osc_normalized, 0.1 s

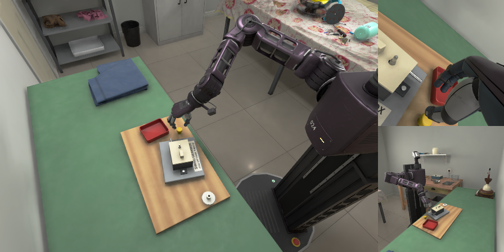R 559 -151 109, 6 -1 -100, 99 12 5, 31, tips 13 18 105, 20 61 105, 5 61 105, -9 34 55, -18 32 50. Camera 588 368 738, -8 -63 -77, -100 9 3

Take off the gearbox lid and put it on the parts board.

[0.004, 0.143, 0.027, 0.042, 0.013, 0.014, 0.25, 0.000, 0.000, 0.000, 0.000, 0.000, 0.000, 0.000, 0.000, 0.000, 0.000, 0.000, 0.000, 0.000, 0.000, 0.000]
